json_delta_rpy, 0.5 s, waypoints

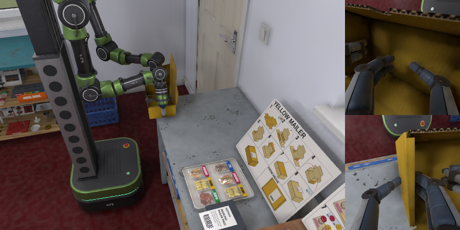R 403 -221 30, 1 22 -98, 1 98 22, 3, tips 0 -9 142, 12 11 145, -12 11 145. L 409 -91 28, 5 -43 -90, -9 89 -44, 32, tips 0 24 144, 12 -25 147, -12 -25 147. Base. Camera 274 -1394 977, 12 77 -63, 98 -18 -3

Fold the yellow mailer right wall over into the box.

{"right": {"position": {"x": 0.9, "y": 0.7, "z": 33.2}, "rotation": {"roll": -0.4, "pitch": 0.3, "yaw": -0.1}, "grip": 0.05, "thumb": {"thumb_x": 0.0, "thumb_y": -2.8, "thumb_z": -0.5}, "index": {"index_x": 0.0, "index_y": 2.0, "index_z": -0.1}, "middle": {"middle_x": 0.0, "middle_y": 2.0, "middle_z": 0.0}}, "left": {"position": {"x": -2.0, "y": 1.8, "z": -15.3}, "rotation": {"roll": -0.1, "pitch": 0.4, "yaw": -0.1}, "grip": 0.50, "thumb": {"thumb_x": 0.0, "thumb_y": 31.3, "thumb_z": 2.7}, "index": {"index_x": 0.0, "index_y": 0.5, "index_z": -0.2}, "middle": {"middle_x": 0.0, "middle_y": 0.5, "middle_z": -0.5}}}
